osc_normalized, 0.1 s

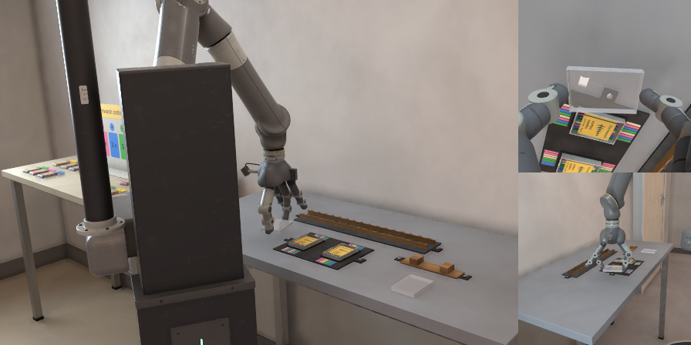R 321 -313 63, 1 -1 -100, 72 -70 1, 81, tips 0 -54 176, 30 115 165, 0 51 178, -30 118 163. Base. Camera -1118 135 580, 93 -26 -24, -28 -96 -5

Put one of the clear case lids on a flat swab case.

[-0.093, -0.081, -0.007, 0.002, -0.002, -0.113, 0.13, 0.000, 0.000, 0.000, 0.000, 0.000, 0.000, 0.000, 0.000, 0.000, 0.000, 0.000, 0.000, 0.000, 0.000, 0.000]
